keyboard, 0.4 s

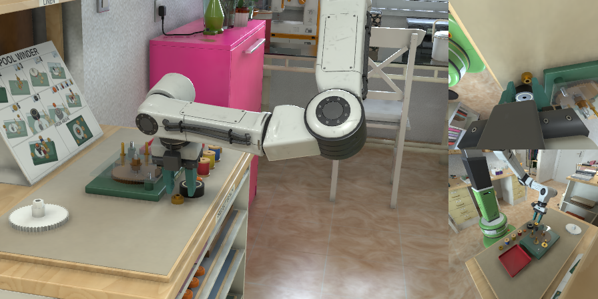R -75 503 1248, 7 95 31, -98 1 22, 36. Base. Camera 554, 1 32 95, 100 -3 0

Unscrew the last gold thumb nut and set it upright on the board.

> a3 r3 w2 i15 l3 z3
